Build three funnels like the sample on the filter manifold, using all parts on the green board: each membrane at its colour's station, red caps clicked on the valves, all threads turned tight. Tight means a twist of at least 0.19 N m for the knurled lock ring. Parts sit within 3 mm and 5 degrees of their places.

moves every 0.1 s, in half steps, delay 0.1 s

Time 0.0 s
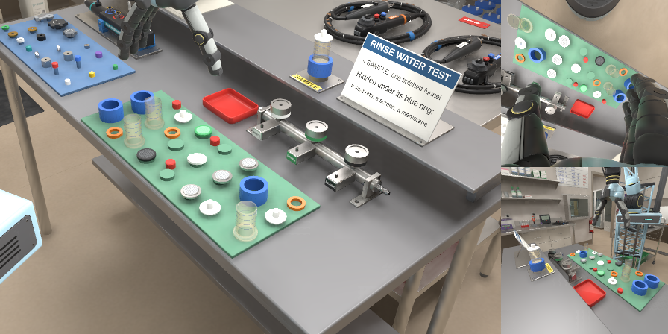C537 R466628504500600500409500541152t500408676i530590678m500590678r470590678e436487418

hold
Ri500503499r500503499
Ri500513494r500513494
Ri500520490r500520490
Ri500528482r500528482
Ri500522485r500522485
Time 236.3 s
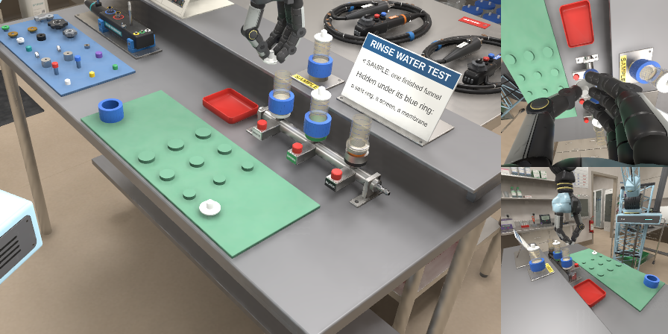C537 R516639537500600500586500550010t500484676i530509677m500517679r470508677e447519459

R520518496499484498500i500499500m500494498
R509520500499492498500
R502516499
R502514499
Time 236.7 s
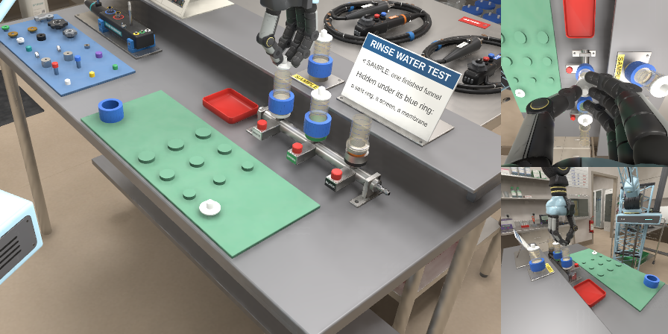C537 R521641536500600499578500562010t500484676i530509677m500517679r470508677e452522459

hold
hold
hold
R500508500503500501500
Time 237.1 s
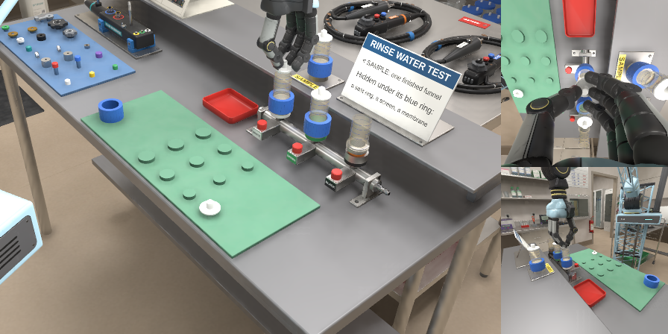C537 R521643536501600499578500562010t500484676i530508677m500517679r470508677e452523459

R500516500
R500520500
R498514501
R498508501
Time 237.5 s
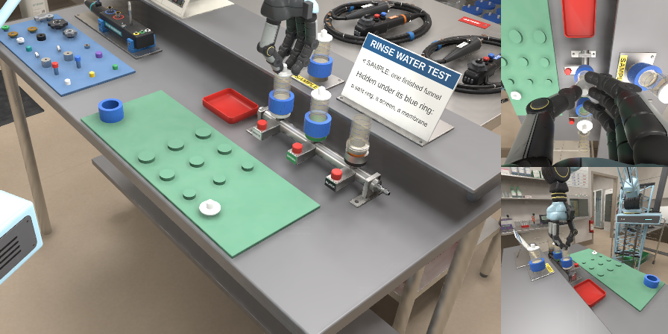C537 R521646536500600500578500562010t500484676i530508677m500517679r470508677e453523459

R500504500
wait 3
R500500500t500502499m500497499
Rt500499500m500499500
Ri500501500m500501500r500501500
Rt500499500
Rt500499500i500502500m500502500r500502500
Rt500499500i500502500m500502500r500502500
Rt500495500i500506500m500506500r500506500
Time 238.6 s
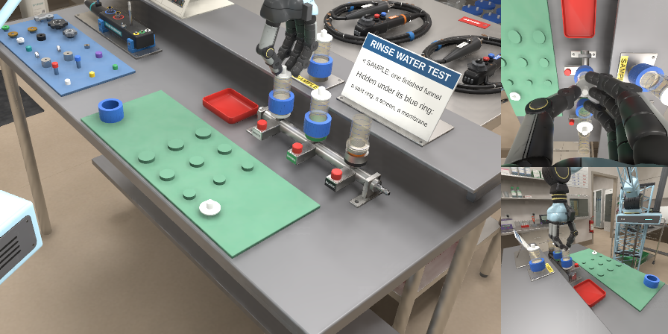C537 R521647536500600500578500562013t500482676i530509677m500518678r470510677e453524460

R500498500t500499500i500504501m500502500r500504501
R497492499t500497500i500507501m500505500r500507501
R496484500500498500500t500495500i500509501m500506500r500509501
R485476501500492500500t500491500i500511500m500508500r500511500
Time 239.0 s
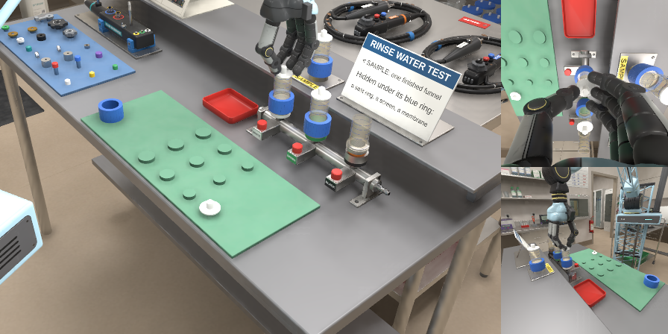C537 R521646536500600500578500562020t500479676i530515678m500522678r470515678e453523460

R471472502500486500500t500489500i500512500m500509500r500512500
R452480503500480500500t500488500i500512500m500510500r500512500
R435490505500472500500t500488500i500513500m500511500r500513500
R415504507499462498500t500487500i500513500m500511500r500512500
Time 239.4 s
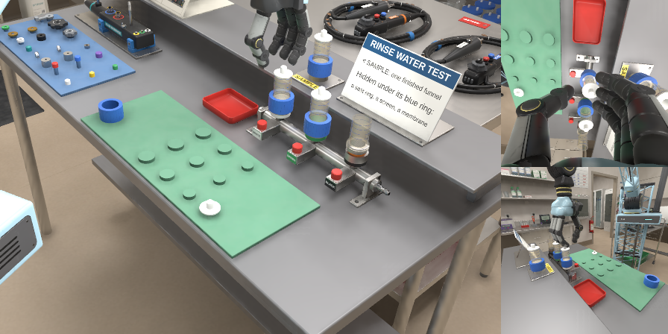C537 R514641537500600501571499570042t500468676i530529678m500533678r470529678e450519458

R399514511500454500500t500487500i500512500m500512500r500512500
R385522509500448500500i500510500r500510500
R383526510500446500500i500506500m500505500
R381526511500444500500m500501500
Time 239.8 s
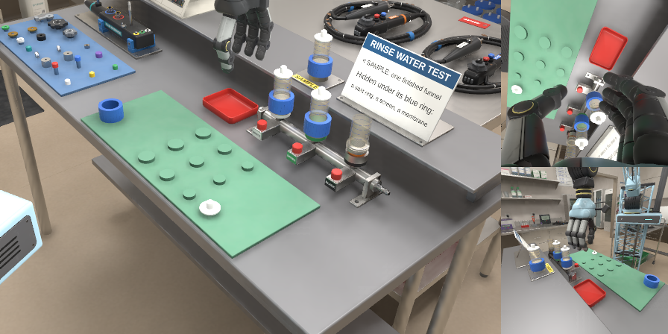C537 R494645539501600501545499589067t500455676i530543678m500545679r470542678e443514456

R381526511500442500500m500499500
R380526509500442500500
R380528509501442502500
R380528509501442502500
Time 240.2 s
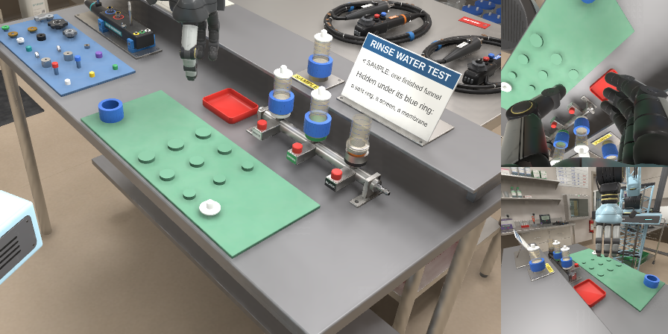C537 R470650542501600501506498600068t500454676i530544678m500545679r470544678e436510456

R381528511501442502500
R381528511500442500500
R383528510500444500500
R389536509501450502500
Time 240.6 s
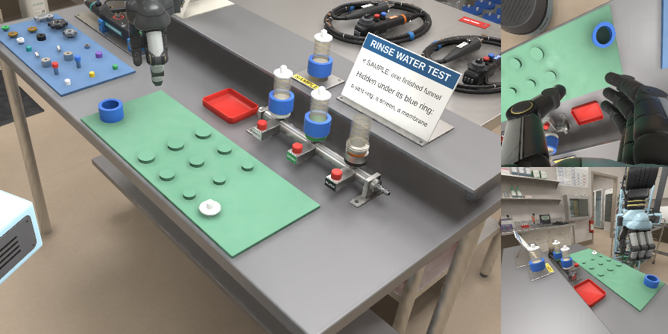C537 R446656545500600502466498594068t500454676i530544678m500545679r470544678e431510458

R398546509501456502500
R415556507501464502500
R433558506501470502500
R454554504503480501500
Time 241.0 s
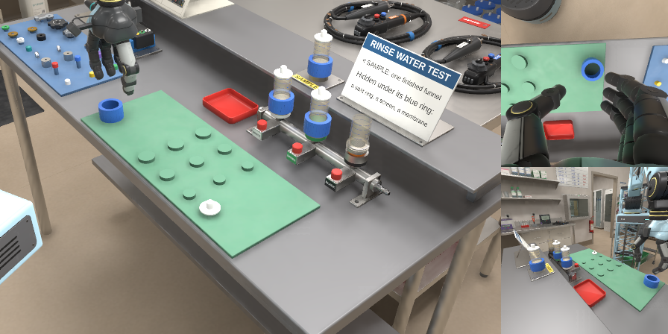C537 R427665547499600502440498580068t500454676i530544678m500545679r470545678e426513463

R471550502503488501500
R485540501501494502500
R495528498
R500512500
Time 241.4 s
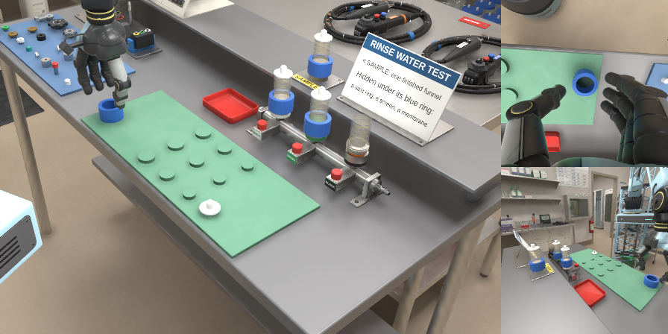C537 R421675547498600502433497575068t500454676i530544678m500545679r470545678e425518469

R502504499
hold
hold
R500500500
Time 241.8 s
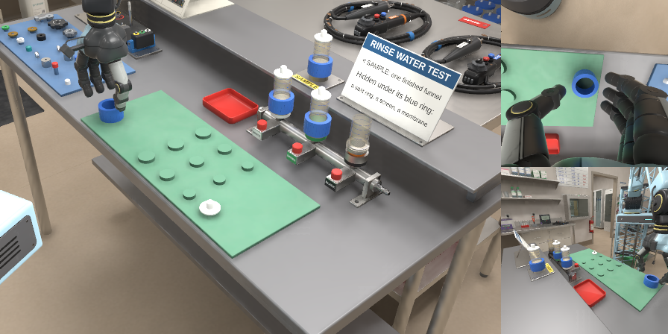C537 R422676547498600503434497575068t500454676i530544678m500545679r470545678e426519469

hold
R500512500
R500526500
R500536500
R500536500502500499500
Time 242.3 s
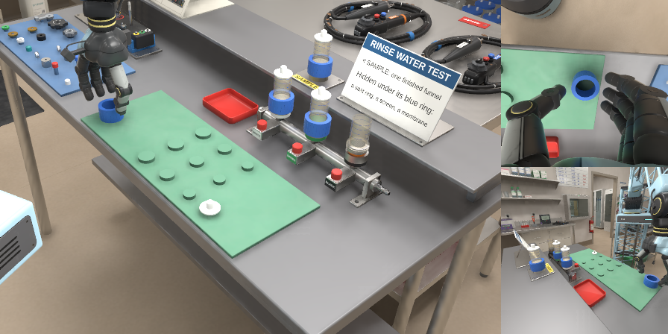C537 R422679547498600502434497575068t500454676i530544678m500545679r470545678e426521471

R500530500
R502520499t500501500i500499500m500498500r500499500
R503510501t500505500i500495500m500495500r500495500
R502504499t500508500i500492500m500492500r500492500
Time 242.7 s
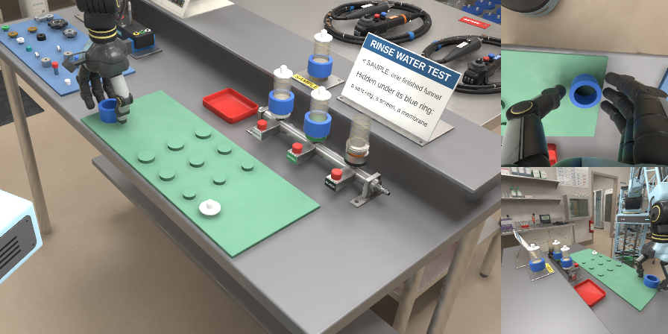C537 R422685547498600503434496575067t500454676i530544678m500544679r470544678e426524473

Rt500511500i500489500m500489500r500489500
Rt500512500i500489500m500488500r500488500
Rt500508500i500493500m500493500r500493500
Rt500503499i500501500m500498499r500501500
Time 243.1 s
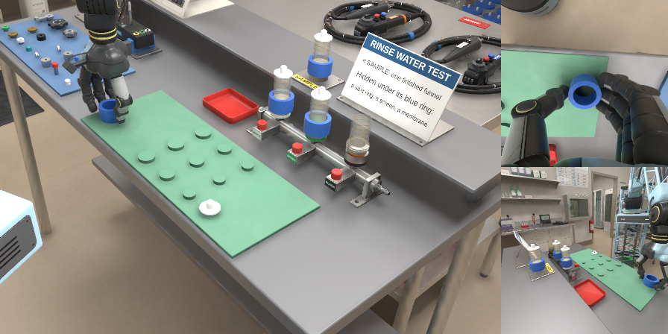C537 R422685547498600503434496575052t500462677i530532678m500537679r470532678e426525474

Rt500506497i500502499m500495498r500502499
Rt500509497i500501499m500493498r500500499
Rm500492498
R500496500t500510498i500496500m500489498r500496500
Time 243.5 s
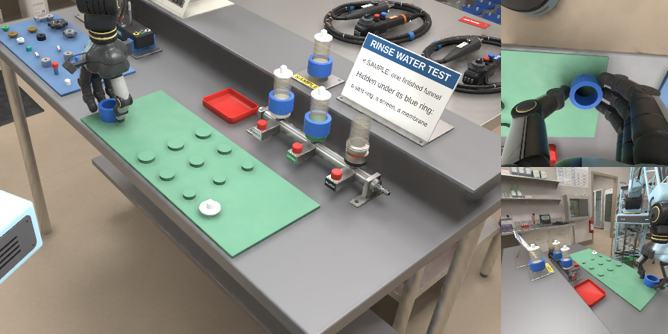C537 R422685547498600503434496575052t500464676i530533677m500539679r470533678e426525474

R500486500
R504472498i500497500m500488498r500498500
R513450495500498500500m500487498
R530434488500494500500
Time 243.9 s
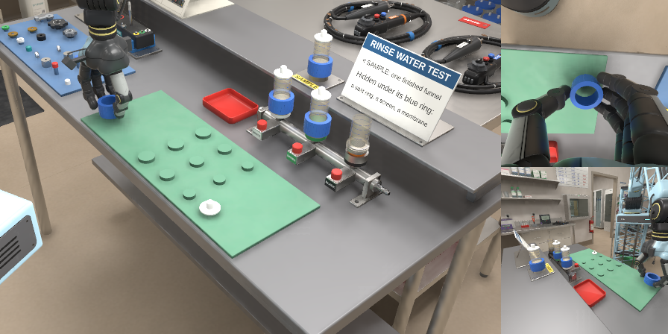C537 R422681547498600503434496575052t500465676i530529677m500539679r470529678e426523472

R553428481498490501500
R575434471498486501500
R597448464498482501500
R607462459500476500500
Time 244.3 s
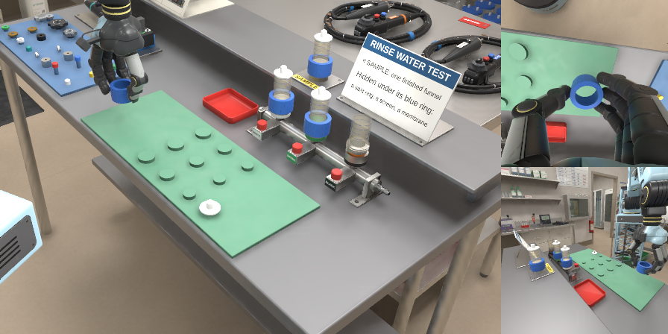C537 R434668543498600503428497569052t500465676i530529677m500539679r470529678e431515463

R612470459500472500500
R612472459498470501500
R614472459497468499500
R614472459499468498500
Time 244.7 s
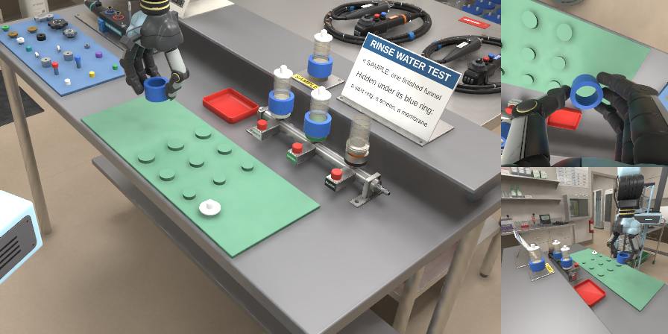C537 R456662534497600502416497554051t500465676i530529677m500539679r470529678e445511452

R612472459500468500500
R612472459500468500500
R612472459500468500500
R613474460500468500500
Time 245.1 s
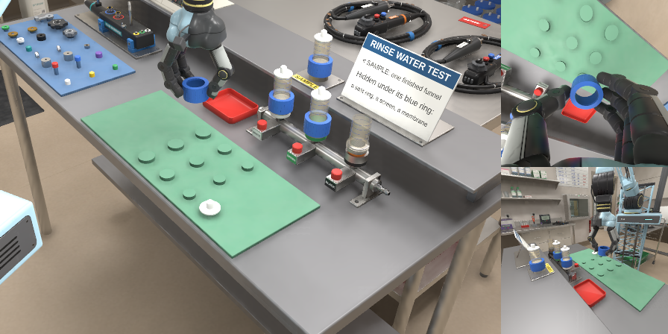C537 R478656525498600502406497533051t500465676i530529677m500539679r470529678e457510441

R612472459500468500500
R614472459498468501500
R612472459499468498500
R613472460499466498500
